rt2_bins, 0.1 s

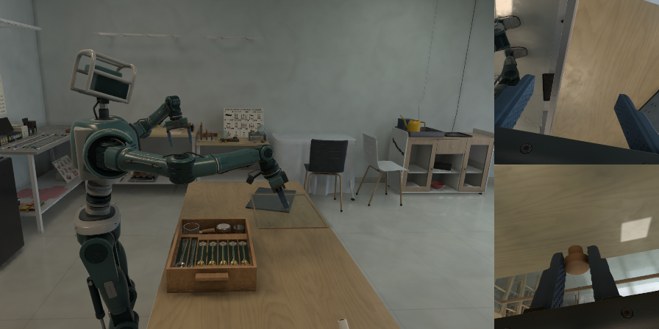R 646 -424 1107, 41 -12 -91, 26 97 -1, 25. L 378 267 1214, 15 -16 -97, 95 -26 19, 88. Base. Camera 93 -1541 1577, 33 91 -25, 94 -33 2

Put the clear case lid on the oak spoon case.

0 110 123 129 128 129 128 220 129 111 136 125 130 129 1 128 128 128
